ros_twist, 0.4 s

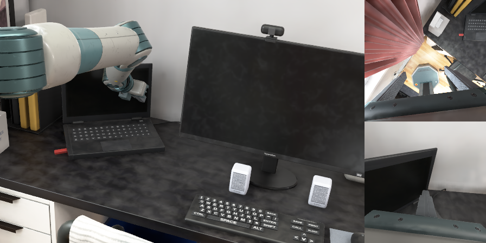R 759 -776 125, 51 -60 -62, -76 -65 0, 0. L 517 -72 460, 0 0 -100, 0 -100 0, 128. Camera -749 -136 851, 79 -43 -44, -44 -89 7

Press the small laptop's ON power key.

right_twist: {linear: {x: -0.001, y: 0.001, z: -0.074}, angular: {x: 0.00, y: 0.00, z: 0.00}}
right_gripper: {position: 0.000}
left_twist: {linear: {x: 0.000, y: 0.000, z: -0.075}, angular: {x: 0.00, y: 0.00, z: 0.00}}
left_gripper: {position: 0.128}
